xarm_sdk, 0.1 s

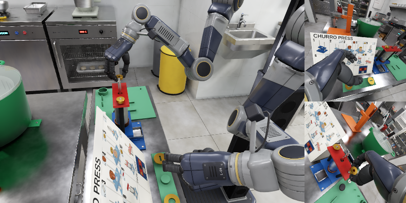R 527 -93 276, 3 -1 -100, 86 51 2, 22, tips 14 24 124, 23 61 125, 7 61 125, -10 43 56, -22 42 50. L 387 287 251, 7 -74 -67, -100 -9 0, 59, tips 15 -9 124, 23 -84 125, 6 -84 125, -10 -41 66, -21 -39 60. Base. Camera 532 580 643, -17 -79 -59, -98 18 4
right.set_servo_cartesian([527.2, -93.4, 276.3, 178.9, 1.0, 120.4])
right.set_gripper_position(194)
right.move_thumb(14.5, 24.0, 123.9)
right.move_index(23.5, 61.1, 125.2)
right.move_middle(6.8, 60.6, 125.0)
right.move_ring(-10.2, 43.0, 55.6)
right.move_little(-21.7, 41.6, 50.4)
left.set_servo_cartesian([386.6, 286.5, 251.2, 179.9, -48.1, -84.5])
left.set_gripper_position(527)
left.move_thumb(14.6, -9.3, 124.3)
left.move_index(23.3, -83.8, 125.1)
left.move_middle(6.2, -83.7, 125.3)
left.move_ring(-9.9, -40.6, 65.6)
left.move_little(-21.5, -38.6, 59.5)
base.move(0.0, 0.0, 0.0)

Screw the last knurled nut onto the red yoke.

right.set_servo_cartesian([527.8, -93.0, 272.9, 179.5, 0.8, 120.4])
right.set_gripper_position(58)
right.move_thumb(14.8, 36.9, 120.9)
right.move_index(22.5, 55.4, 123.3)
right.move_middle(6.5, 54.7, 122.5)
right.move_ring(-10.5, 42.8, 55.6)
right.move_little(-21.3, 41.5, 50.4)
left.set_servo_cartesian([386.7, 286.6, 251.1, 179.9, -48.1, -84.5])
left.set_gripper_position(524)
left.move_thumb(14.7, -8.5, 124.3)
left.move_index(23.3, -83.9, 125.1)
left.move_middle(6.2, -84.5, 125.1)
left.move_ring(-9.9, -40.7, 65.1)
left.move_little(-21.3, -38.6, 59.6)
